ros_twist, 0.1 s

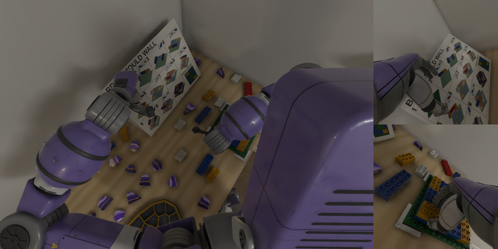R 389 -66 45, 0 0 -100, 62 -79 0, 25, tips 15 25 124, 24 65 125, 7 66 125, -10 43 56. L 534 209 278, 25 -4 -97, -95 17 -26, 71, tips 15 -4 124, 24 -90 125, 6 -90 126, -10 -40 66. Base. Camera 197 125 769, 35 -7 -94, -27 -96 -2

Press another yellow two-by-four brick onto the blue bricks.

right_twist: {linear: {x: 0.000, y: 0.000, z: 0.000}, angular: {x: 0.00, y: 0.00, z: 0.00}}
right_gripper: {position: 0.013}
right_thumb: {thumb_x: -0.010, thumb_y: -0.111, thumb_z: 0.020}
right_index: {index_x: 0.011, index_y: 0.061, index_z: 0.011}
right_middle: {middle_x: -0.001, middle_y: 0.061, middle_z: 0.010}
right_ring: {ring_x: 0.000, ring_y: 0.000, ring_z: 0.000}
left_twist: {linear: {x: 0.000, y: 0.000, z: 0.000}, angular: {x: 0.00, y: 0.00, z: 0.00}}
left_gripper: {position: 0.071}
left_thumb: {thumb_x: 0.000, thumb_y: 0.000, thumb_z: 0.000}
left_index: {index_x: 0.000, index_y: 0.000, index_z: 0.000}
left_middle: {middle_x: 0.000, middle_y: 0.000, middle_z: 0.000}
left_ring: {ring_x: 0.000, ring_y: 0.000, ring_z: 0.000}
cmd_vel: {linear: {x: 0.000, y: 0.000}, angular: {z: 0.00}}
